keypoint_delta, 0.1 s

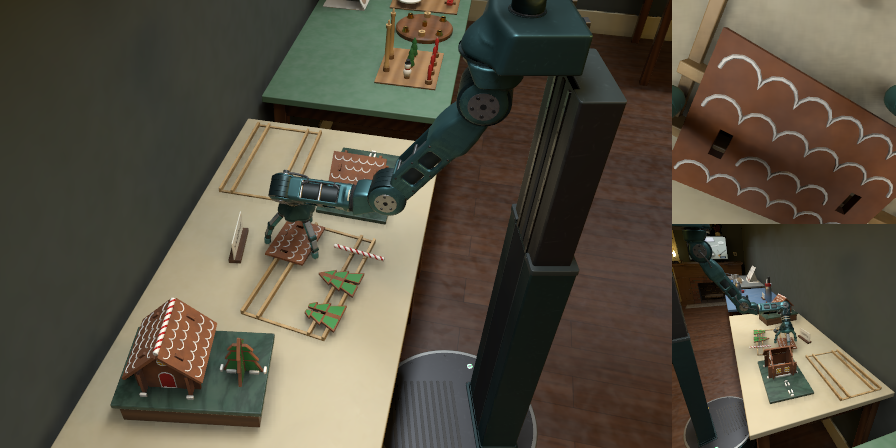R -108 1259 1318, -2 100 1, -38 0 -93, 146, tips 0 -81 153, 71 41 153, -70 41 153. Base. Camera 1284, 0 68 74, 100 0 0

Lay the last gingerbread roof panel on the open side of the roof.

R500500500494499487505499513t500506500i494496500m508496500 B500500500
